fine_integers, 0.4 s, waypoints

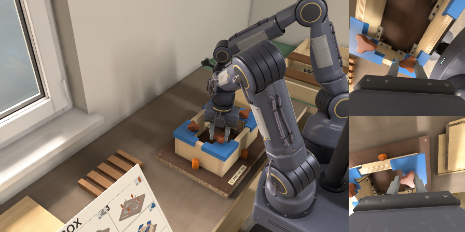R 456 -89 142, 0 0 -100, -11 -99 0, 39. L 346 92 142, 0 0 -100, -93 -36 0, 39. Base. Camera -67 907 908, 48 -64 -60, -80 -60 1
45605,-8874,14184,31358,-1788,-25,3878,34624,9151,14226,25838,-17812,8,3877,0,0,0

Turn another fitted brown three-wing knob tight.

45952,-9070,14210,27813,-14433,-72,2348,34598,8881,14166,16705,-26556,-14,2485,0,7,1
